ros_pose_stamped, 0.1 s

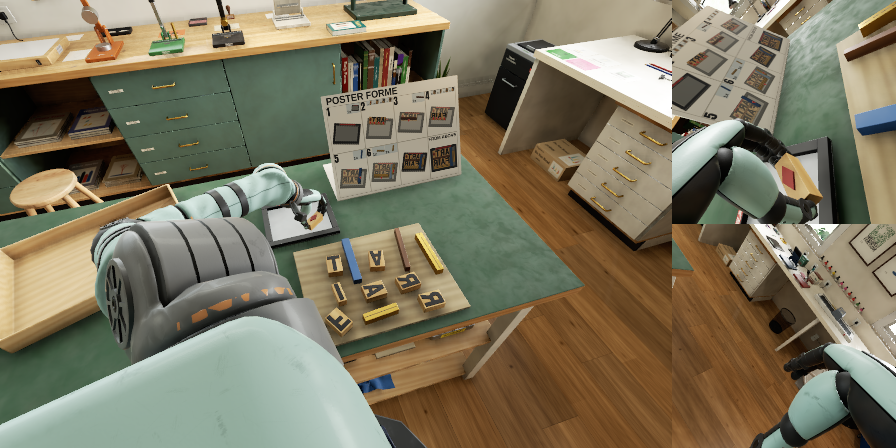R 413 -224 1062, 0 0 -100, 100 0 0, 81, tips 13 -10 103, 18 89 104, 3 90 105. L 260 621 868, 1 -1 -100, -92 -39 0, 45, tips 13 -10 105, 18 -68 105, 3 -68 105. Base. Head 61 46. Camera 48 72 1475, 31 61 -73, 88 -48 -3
right_pose: {position: {x: 0.4130, y: -0.2238, z: 1.0618}, orientation: {x: -0.707, y: -0.707, z: 0.001, w: 0.000}}
right_gripper: {position: 0.0806}
right_thumb: {thumb_x: 0.0126, thumb_y: -0.0103, thumb_z: 0.1033}
right_index: {index_x: 0.0178, index_y: 0.0890, index_z: 0.1043}
right_middle: {middle_x: 0.0034, middle_y: 0.0896, middle_z: 0.1053}
left_pose: {position: {x: 0.2597, y: 0.6212, z: 0.8684}, orientation: {x: 0.833, y: -0.553, z: 0.006, w: 0.002}}
left_gripper: {position: 0.0454}
left_thumb: {thumb_x: 0.0133, thumb_y: -0.0097, thumb_z: 0.1046}
left_index: {index_x: 0.0179, index_y: -0.0677, index_z: 0.1049}
left_middle: {middle_x: 0.0033, middle_y: -0.0677, middle_z: 0.1052}
base: {forward: 0.0000, left: 0.0000, turn_left: 0.000}
head: {pan: 1.070, tilt: 0.806}

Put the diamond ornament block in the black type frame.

right_pose: {position: {x: 0.4132, y: -0.2238, z: 1.0616}, orientation: {x: -0.707, y: -0.707, z: 0.000, w: 0.000}}
left_pose: {position: {x: 0.2338, y: 0.6638, z: 0.8674}, orientation: {x: 0.913, y: -0.408, z: 0.002, w: 0.002}}
left_gripper: {position: 0.0305}
left_thumb: {thumb_x: 0.0138, thumb_y: -0.0216, thumb_z: 0.1035}
left_index: {index_x: 0.0178, index_y: -0.0613, index_z: 0.1042}
left_middle: {middle_x: 0.0034, middle_y: -0.0623, middle_z: 0.1042}
